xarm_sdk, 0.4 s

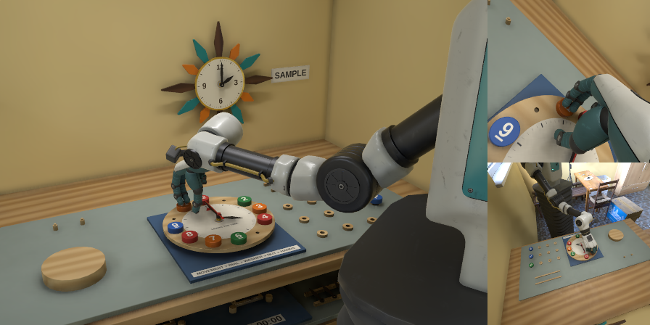R 654 -243 67, 3 -1 -100, 95 -32 3, 36, tips 15 20 124, 23 71 124, 6 71 124, -10 40 66, -21 40 59. Base. Camera -48 577 590, 52 -77 -37, -83 -56 0
arm.set_servo_cartesian([653.8, -242.8, 66.5, 178.4, -0.2, 71.4])
arm.set_gripper_position(314)
arm.move_thumb(15.2, 20.3, 124.1)
arm.move_index(23.4, 71.0, 123.9)
arm.move_middle(5.9, 70.6, 123.8)
arm.move_ring(-9.9, 40.4, 65.9)
arm.move_little(-21.0, 39.5, 59.4)
base.move(0.0, 0.0, 0.0)

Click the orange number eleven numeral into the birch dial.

arm.set_servo_cartesian([650.0, -242.7, 74.5, 180.0, -0.1, 71.5])
arm.set_gripper_position(351)
arm.move_thumb(14.4, 20.9, 124.1)
arm.move_index(24.6, 75.0, 125.9)
arm.move_middle(7.2, 75.5, 125.7)
arm.move_ring(-9.9, 40.2, 65.5)
arm.move_little(-20.8, 39.5, 59.6)
base.move(-0.2, 0.0, 0.0)
